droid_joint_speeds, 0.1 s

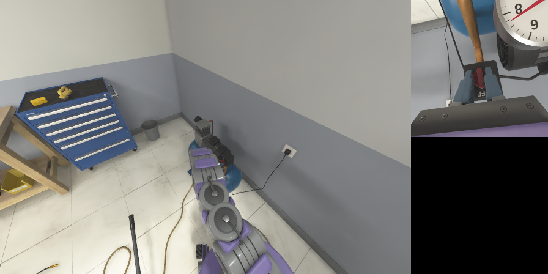R joints -32 28 12 17 91 -15 -37, 680 -5 704, 42 -63 -65, 84 55 0, 24. Torso joints 55. Base. Camera 57 140 1607, 71 -3 -70, -4 -100 0

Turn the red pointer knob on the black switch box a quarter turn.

[0.00, 0.00, 0.00, 0.00, 0.00, 0.00, 0.00, 0.75, 0.000, 0.000, 0.000, 0.00]
